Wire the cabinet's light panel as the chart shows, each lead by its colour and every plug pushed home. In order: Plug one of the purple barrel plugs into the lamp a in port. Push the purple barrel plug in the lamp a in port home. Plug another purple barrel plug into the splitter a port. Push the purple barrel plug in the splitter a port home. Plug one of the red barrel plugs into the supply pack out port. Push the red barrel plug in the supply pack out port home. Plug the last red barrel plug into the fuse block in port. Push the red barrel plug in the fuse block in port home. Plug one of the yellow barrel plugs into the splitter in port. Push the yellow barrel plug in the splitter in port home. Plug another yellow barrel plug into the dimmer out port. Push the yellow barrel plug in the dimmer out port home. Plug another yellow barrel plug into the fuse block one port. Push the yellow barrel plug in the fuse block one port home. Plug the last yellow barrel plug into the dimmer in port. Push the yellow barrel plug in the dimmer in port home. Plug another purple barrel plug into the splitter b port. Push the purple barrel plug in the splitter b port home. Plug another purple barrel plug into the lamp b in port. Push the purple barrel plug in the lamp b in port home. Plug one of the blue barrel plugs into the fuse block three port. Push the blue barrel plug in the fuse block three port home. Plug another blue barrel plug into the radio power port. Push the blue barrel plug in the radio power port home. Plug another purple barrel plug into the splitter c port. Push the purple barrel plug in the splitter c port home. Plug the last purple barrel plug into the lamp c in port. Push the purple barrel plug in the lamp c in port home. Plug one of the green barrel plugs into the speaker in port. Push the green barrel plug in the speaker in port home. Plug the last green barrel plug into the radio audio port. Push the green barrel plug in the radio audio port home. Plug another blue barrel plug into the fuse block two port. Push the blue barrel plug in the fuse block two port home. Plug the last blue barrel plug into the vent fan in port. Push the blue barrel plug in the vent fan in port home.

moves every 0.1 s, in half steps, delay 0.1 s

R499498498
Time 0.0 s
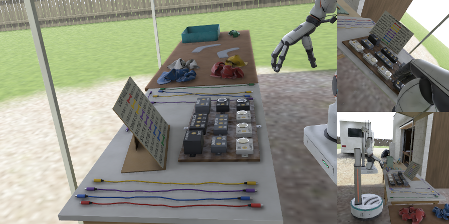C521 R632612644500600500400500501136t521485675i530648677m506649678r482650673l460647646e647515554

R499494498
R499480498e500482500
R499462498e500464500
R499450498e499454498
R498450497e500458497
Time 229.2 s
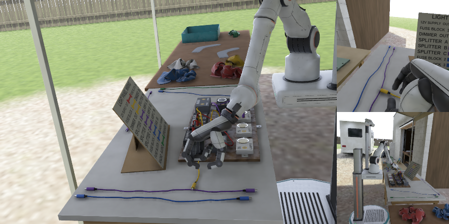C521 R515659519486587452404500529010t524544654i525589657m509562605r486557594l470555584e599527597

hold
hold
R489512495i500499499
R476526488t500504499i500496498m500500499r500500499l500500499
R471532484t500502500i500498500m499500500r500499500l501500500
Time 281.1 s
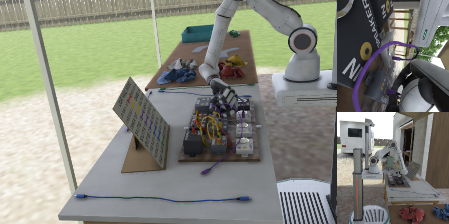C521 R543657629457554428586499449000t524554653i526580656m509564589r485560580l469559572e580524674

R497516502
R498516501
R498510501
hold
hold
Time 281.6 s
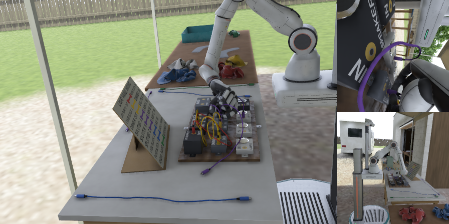C521 R543658628457555428586499449000t523554653i526581656m509564589r485560580l469559572e579525674

R500504500
R502502499r500501499
Rt502510496i502488494m500499504r500500502l501499502
R501502502t501500500i500499498m500497510r500499505l501497508
Rt500493501i499506500m499499509r500499509l501498507
Rt500492502i499507501m499499513r500498506l501498509
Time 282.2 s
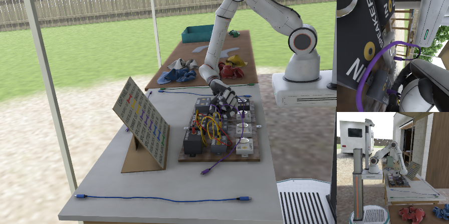C521 R543658628457554428586500449000t524554653i526581656m509563591r486560581l469559573e580525674

Rt500492502i499506501r500499503
Rt501496501m500499505r500500503l501498504
Rt500499500i500500499m500501502r500500503l500500502
R503498500t500499500i500500499r500500503
R505492506503500498500t500499500r500500503
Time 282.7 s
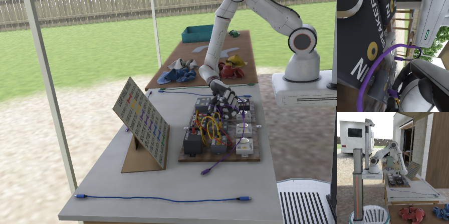C521 R543659628457554428586500449009t524545655i525589657m509561605r486558590l470555584e580525674

R509484513508500494500r500499502
R517472523516498491500r500499502
R521464529521498492500
R521454532525494497500
R518444529526488501500
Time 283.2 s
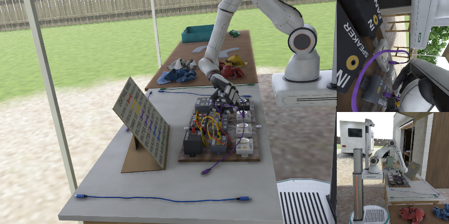C521 R546654633461564434586501449010t524544655i525590656m509562606r486557594l469556584e586518672

R515440524526482508500
R514438519525478514500
R512438513523476518500
R509442506523476518500
R506448495522474516500
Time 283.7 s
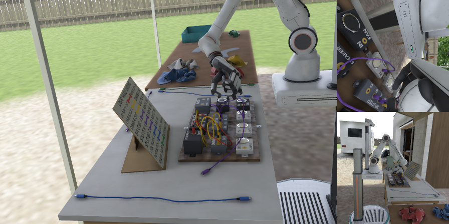C521 R550640640463574443591518463010t524544655i525590656m509562606r486557594l469556584e606503662

R504456485519472516500
R498466474518470514500
R495478466517468510500
R492488459515466507500
R490494455515466507500
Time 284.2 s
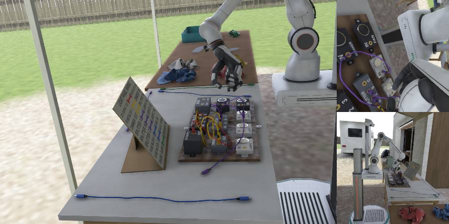C521 R551629637465578449593536492010t524544655i525590656m509562606r486557594l469556584e621497653

R489500454513466508500
R489502454513466508500
R489502451515466507500
R489502451513466508500
R491502450513466508500
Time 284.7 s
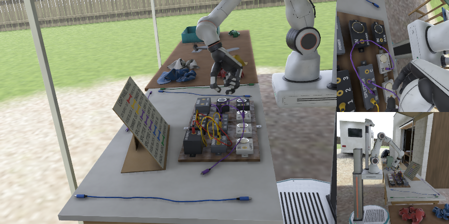C521 R549629624477584451587541528010t524544655i525590656m509562606r486557594l469556584e619498648

R492502451511468509500
R489502448513468511500
R488502447513466511500
R488502447513468511500
R488504447511468512500
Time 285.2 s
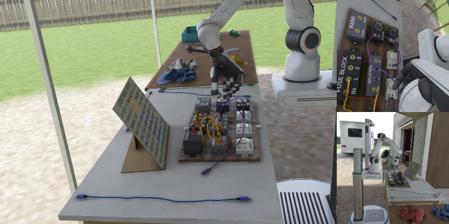C521 R545630609486589457567541562010t524544655i525590656m509562606r486557594l469556584e616499641

R489502444512466513500
R489502444512468513500
R489502444511468515500
R489504441511468515500
R488504439511468515500
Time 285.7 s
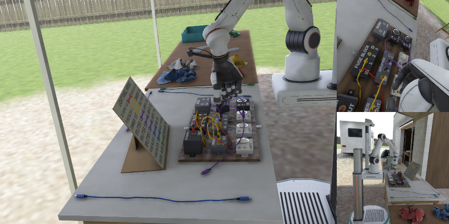C521 R542631595488592464543538582010t524544655i525590656m509562606r486557594l469556584e613501632

R487504438509468516500
R487504435509468516500
R487506435509468516500
R488508432510468517500
R487508431509468519500
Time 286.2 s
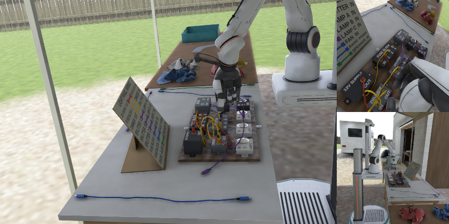C521 R538633576486594470506531595010t524544655i525590656m509562606r486557594l469556584e612505622

R486510426509468519500
R485512429509470519500
R485516425509468519500
R483518423509468519500
R485524425509468519500
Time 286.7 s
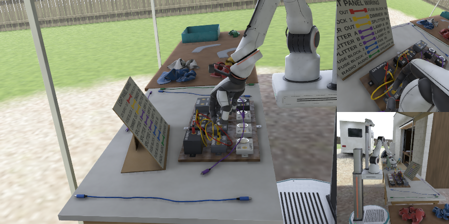C521 R533637557479594474473520594010t524544655i525590656m509562606r486557594l469556584e611511609

R486530426507468517500
R485542429507468517500
R487552438507472517500
R491560457507478512500
R494562475506484508500
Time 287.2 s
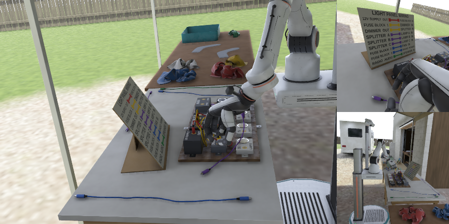C521 R528647537472593476445505583010t524544655i525590656m509562606r486557594l469556584e609522595

R497550490504490505500
R500534500
R500514503
R501504504
hold
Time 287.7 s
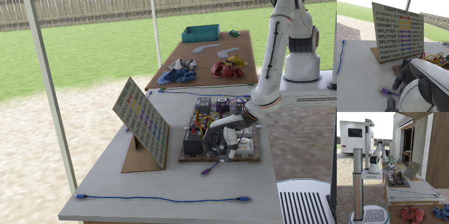C521 R527659533471593477438500579010t524544655i525590656m509562606r486557594l469556584e607529589

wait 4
R501500504
hold
R500498503
hold
hold
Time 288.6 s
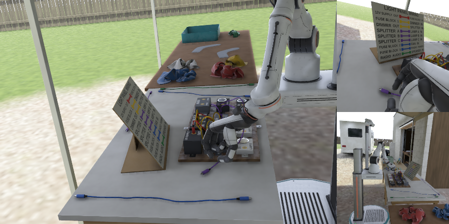C521 R527659533471593477438500579010t524544655i525590656m509562606r486557594l469556584e607529589

R486518505
R470540510500498500500
R462550513500496500500
R467544512498496501500
R479530508
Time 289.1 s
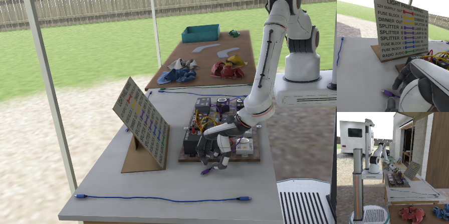C521 R520667535471593477437500578010t524544655i525590656m509562606r486557594l469556584e603534587

R492516503
R500510503
R501508504
R501504504
hold
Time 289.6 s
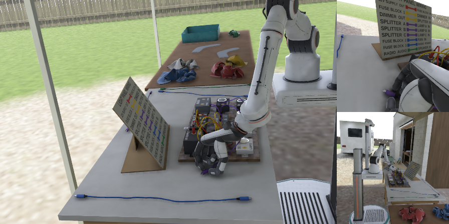C521 R518672536471593476437500577010t524544655i525590656m509562606r486557594l469556584e600538586

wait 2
R501502502
hold
R501502502
hold
Rt499499500
hold
Rt499502500i500498500
R501502502t500504501i501496501
hold
Rt500503500i500495500
Rt500503500i500495500
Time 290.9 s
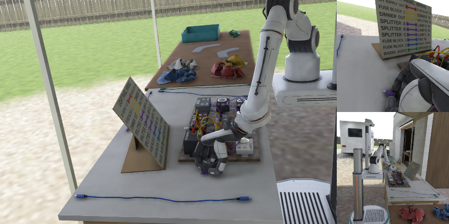C521 R518672535471593476437500577006t525547654i526586657m509562606r486557594l469556584e600538586

Ri500495500
Rt499503500i500495500
Rt499503500i500495500
Rt499503500i500495500
Rt499500500i500499500
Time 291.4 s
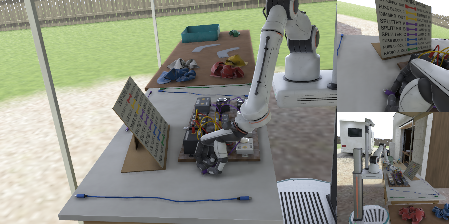C521 R518672535471593476437500577000t525550654i526580657m509562606r486557594l469556584e600538586

Rt500505498i501495497m500500497r500500497l501500498
Rt501509496i502491495m500499495r500500496l501501496
Rt501511496i502489495r500500496
Rt501510496m500500495r500500496l501501496
Rm500500495r500500496l501501497
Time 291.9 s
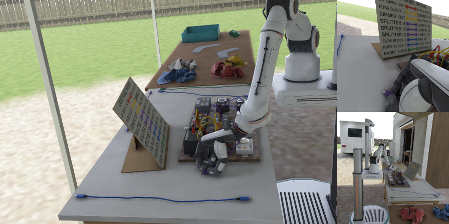C521 R518672535471593476437500577000t525552654i526578656m509561601r486557590l470556581e600538586

Rt501510496r500501496l501501497
Rm500500496r500501496l500501497
R501498502m500500496r500501496l500501497
R501494502
R501486502t501509497i502492496m500500496r499501496l500501497
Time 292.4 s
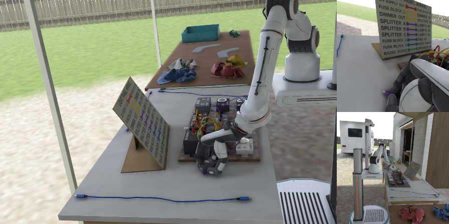C521 R518672535471593476437500577000t525552654i526577656m509561595r486558584l470558576e600538586

R502480503t500506498i501495498m500501497l500501497
R504474505t500505498m500501497r499501497
R506472505m500502498r500502498
R508472507
R508476507r500502499
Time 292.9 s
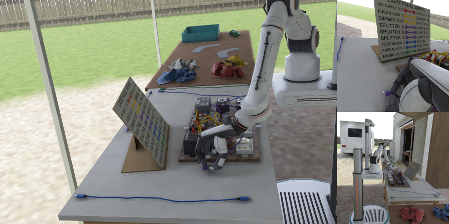C521 R519667536471593476437500577000t524552655i526578657m509563590r486559580l469559573e601534588

R506486505
R502494503
hold
hold
hold
R505482504503494500500
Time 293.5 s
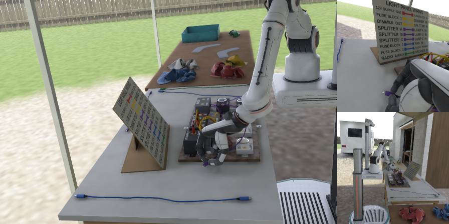C521 R520664537471593476437500577000t524552655i526578657m509564589r486561579l469559572e602532589

R509466506506488501500
R514444509510480503500t501506498i501494497
R519430513512474503500t501507497i501493496
R523418515514470505500t501508497i501492496
R527414517515468507500t501509496i501491495
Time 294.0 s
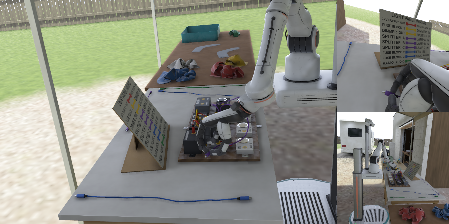C521 R523654539473594478426494567000t524552655i526578657m509564589r486561579l469559572e607523595

R527414517516468508500t501510496i502490495
R527412517517468510500t501511495i502489494
R527412517517468510500
R527416517514468509500
R527414517514470512500
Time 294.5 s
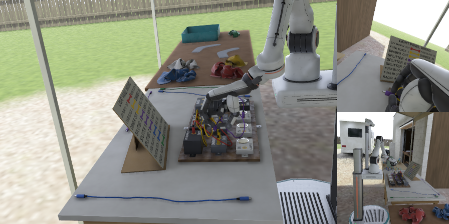C521 R529632543472594483412481543000t524552655i526577657m509564589r486561579l469559572e619507610

R530414520515470514500
R534416522515470514500
R536420526515470514500
R542424527515470514500
R546436529515472514500
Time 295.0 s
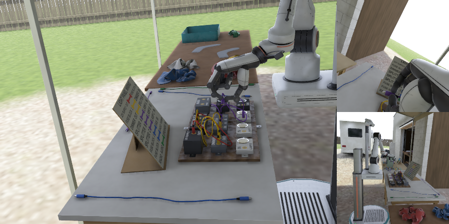C521 R538607549464592488407464508000t524552655i526577657m509564589r486561579l469559572e632497631

R551452532516472515500
R552474534518472511500
R548502532521474509500
R540524525525476507500
R532544516530478503500
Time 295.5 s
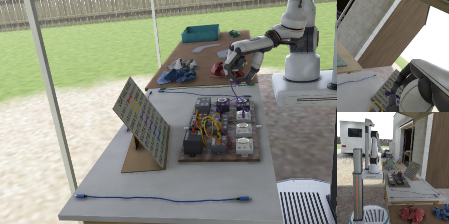C521 R550596556455589491413455480000t524552655i526577657m509564589r486561579l469559572e643495651

R521554512531480502500t502509496i502491496
R513560508531482502500t501508496i501492496
R511562505531480502500t501507497i501493497
R508560501531482502500t501509496i501492495
R507562502531480502500t501510496i502491495
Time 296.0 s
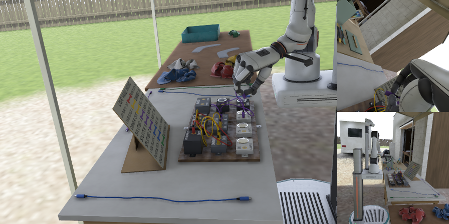C521 R556610561452587507422461451000t524552655i526577657m509564589r486561579l469559572e640495645

R506560501528480502500t501511495i502490494
R504562502530480500500
R504562499530480500500
R502562499528480502500
R503564500528480502500
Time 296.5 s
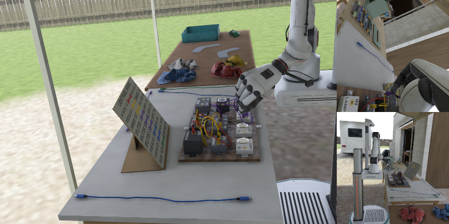C521 R557628561447581525435481426000t524552655i526577657m509564589r486561579l469559572e634497630

R501564502527480500500
R500564503522484499500
R496564505514488499500
R495560506507492500500
R495550506
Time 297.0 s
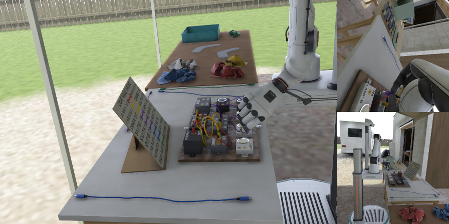C521 R557646562442574535448499415000t524552655i526577657m509564589r486561579l469559572e627504614

R496534505
R498522504500500500500
R500510503t502509496i502491496
R500502503t501506497i501494497
Rt501505498i501495498
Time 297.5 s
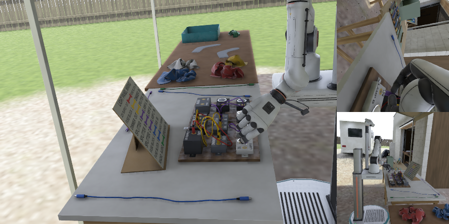C521 R556655563442573535449501414000t524552655i526577657m509564589r486561579l469559572e623509606

hold
hold
Ri501495497
hold
hold
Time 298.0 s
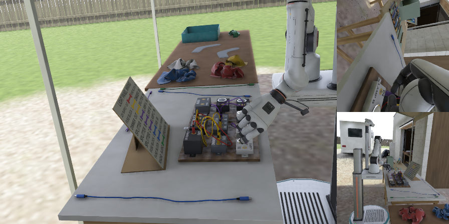C521 R556655563442573535449500414000t524552655i526578657m509564589r486561579l469559572e622509606

R498502501
R494506502
R490510503
R488508501
R488508501
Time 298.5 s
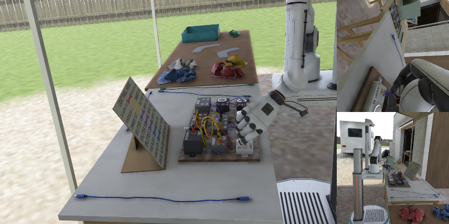C521 R554656563442573535449501414000t524552655i526578657m509564589r486561579l469559572e621510605

R491508501
R500506497503498508500
R512500496509498519500
R522498493514500527500t501507497i501494497
R525500494517500530500i501493496
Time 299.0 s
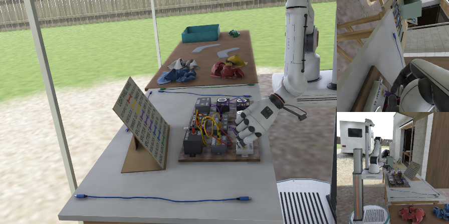C521 R553658562437569537449500414000t524552655i526578657m509564589r486561579l469559572e621513601

R519504496514500522500t502509496i502492495
Rt502510496i502491495
R502504503t502511495i502490494
Ri501489494
Ri502489494
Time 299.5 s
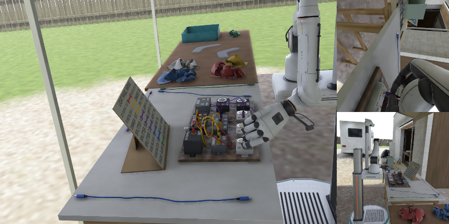C521 R556657561428555542449500414000t524552655i527578657m509564589r486561579l469559572e625518592

hold
hold
hold
hold
R501504504
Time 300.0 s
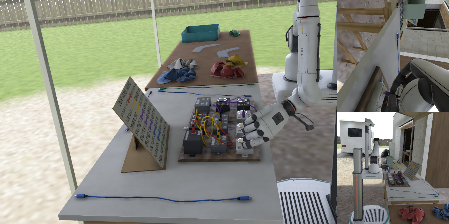C521 R556657561428555542449500414000t524552655i527578657m509564589r486561579l469559572e625519592

R501508504
R502510503
R502508503500500500500
hold
hold
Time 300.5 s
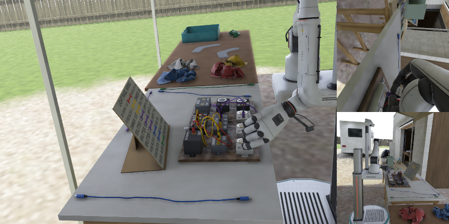C521 R556658561428555542449500414000t523552655i527578657m509564589r486561579l469559572e625519591

R500502503
hold
hold
hold
R501500504t504513494i501487492
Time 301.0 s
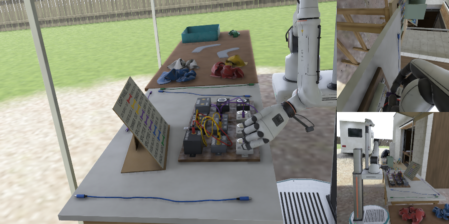C521 R556658561428555542449500414000t523552655i527578657m509564589r486561579l469559572e625520591

Rt504512495i502488493
R500498503t501504498i501496498
Rt500499500i501500500
Ri500501500
Rt499498500i500502500
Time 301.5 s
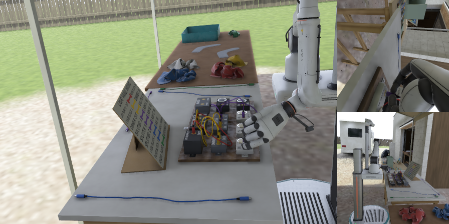C521 R556658561428555542449500414000t523552655i527578658m509564589r486561579l469559572e625519591

Rt500497500i500503500
Rt500494500i499507500m500499503r500499502l500499502
Rt501496500i499506499m500499508
Rt501499500m500499508r500497509l501497507
Rm500500509r500498506l501499504
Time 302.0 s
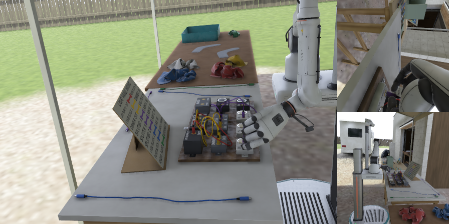C521 R556658561428555542449500414006t523546655i526585657m509563592r486560581l469559574e625519591

Ri499500500m500500508l501498507
R495496506m500500507r500498505l501499506
R490494510t501504500i500497500r500499507l501499506
R491496509t501505500i501495500
Ri501495500
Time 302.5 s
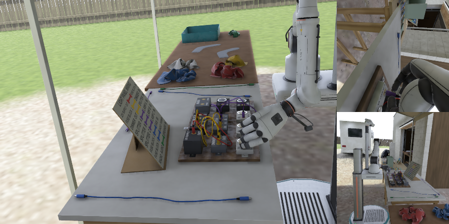C521 R555658562428555542449500414004t524548655i525586657m509562604r486556591l470556583e624519592

Rt500504500i500495500
Rt500501499i500497499
Rt501508496i501491495m500500497r500501497l500500497
Rt502514492i503486491m500500495r500500496l501500496
Rt502516491i503485490r500500496
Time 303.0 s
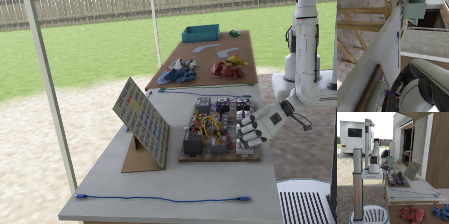C521 R555658563428555542449500414000t524552655i526581657m509562604r486557593l470556584e624519592

Rt502517492i503484491m500500495r500500496l501501496
Ri503484492m500500496r500500496
Rt502516493m500500496r500501496l501501497
Rm500500496r500501496l500501497
Rm500500496r500501496l500501497
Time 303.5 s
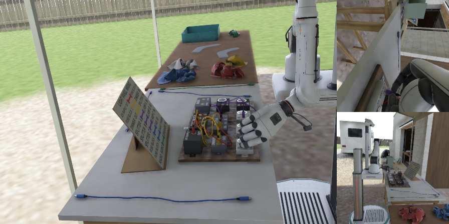C521 R555658563428555542449500414000t525553654i526580656m509562597r486557587l470557579e624519592

Rm500500496r499501496l500501497
R502500503m500500496r499501497l500501497
R504502505
R504504505m500501498r500502498l500501498
R501508504
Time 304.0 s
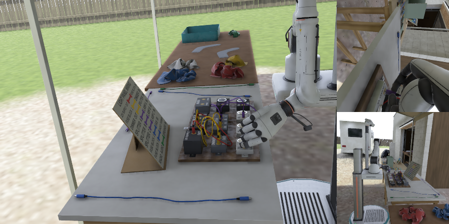C521 R555658563428555542449500414000t525553654i526580656m510562590r486558581l469559574e624519592

R501510504
R500512507m500501499r499502499
R500514507
R500518507
hold
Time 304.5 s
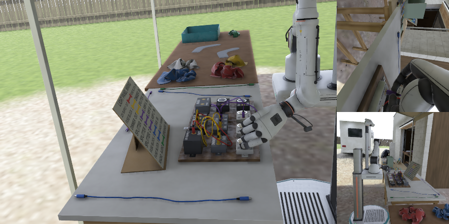C521 R555659563428555542449499414000t524554654i526580656m510564589r486561580l469560572e623520591

hold
hold
hold
R501504504
R501500502t502512495i502487494
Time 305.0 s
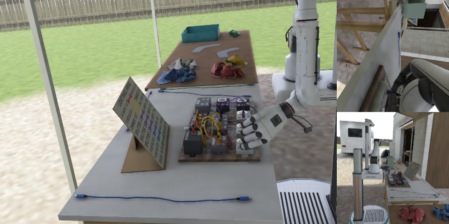C521 R555660563428555542449499414000t523554653i526580656m510564589r485561580l469560572e623520590

R500500500t501504498i501495498
Rt499500500i500501500
Rt500499500
Rt500499499i500502499
Rt500498499i500502499
Rt500495500i499505500m500499503r500499502l500499502
